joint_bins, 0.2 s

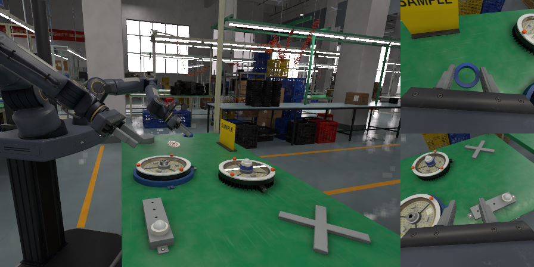R joints 65 34 55 125 25 -23 105, 518 -287 204, 80 12 -59, 14 -99 0, 45. L joints 52 68 58 118 30 -65 96, 562 247 113, 77 15 -62, 18 -98 0, 50. Torso joints 574. Base. Camera 818 -913 385, -16 96 -22, 99 17 3

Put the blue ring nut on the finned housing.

128 128 128 128 128 128 128 105 107 135 126 133 128 116 130 97 128 128 128 128
